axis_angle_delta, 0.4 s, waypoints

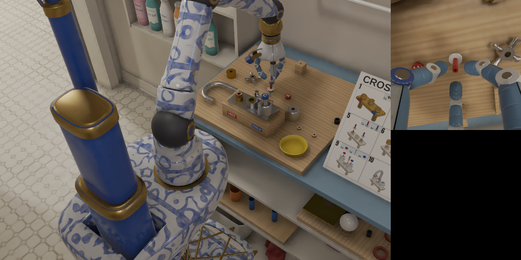R 544 21 824, 0 0 -100, 72 69 0, 25, tips 0 -21 146, 18 11 147, -18 10 146. Base. Camera -485 -652 1799, 49 52 -70, 65 -76 -10

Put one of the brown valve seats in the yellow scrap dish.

position: -4.8 0.6 4.9; rotation: -0.16 0.96 0.23 0.2; gripper: 2.6; thumb: 0.0 0.0 0.0; index: 0.0 0.0 0.0; middle: 0.0 0.0 0.0
base: 0.0 0.0 0.0
